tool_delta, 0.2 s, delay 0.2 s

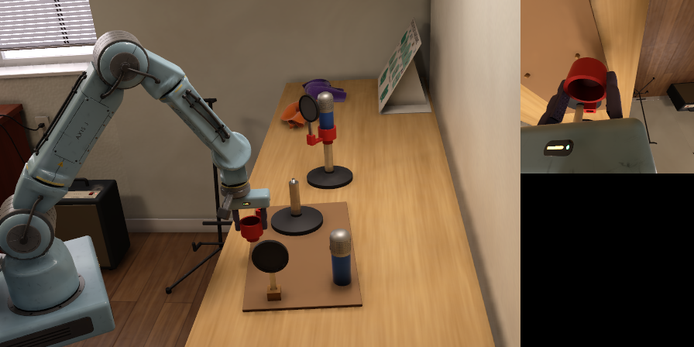R -123 747 1282, 0 100 1, -100 0 6, 53. Base. Camera 851, -4 43 90, 100 10 0

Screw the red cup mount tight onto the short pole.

R444450441500500437488 B500500500
